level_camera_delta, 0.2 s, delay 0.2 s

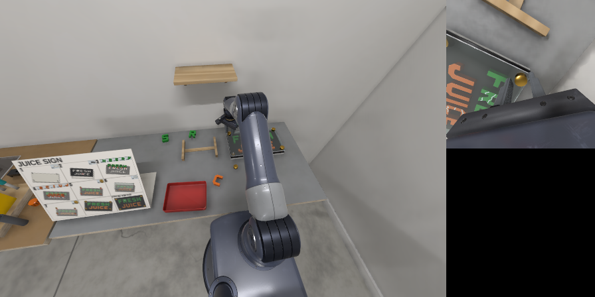R 42 694 668, 0 100 0, -78 0 62, 35. Base. Head -8 52. Camera 749, 0 79 61, 100 0 0

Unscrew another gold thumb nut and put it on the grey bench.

R499501500500500500483 E500500
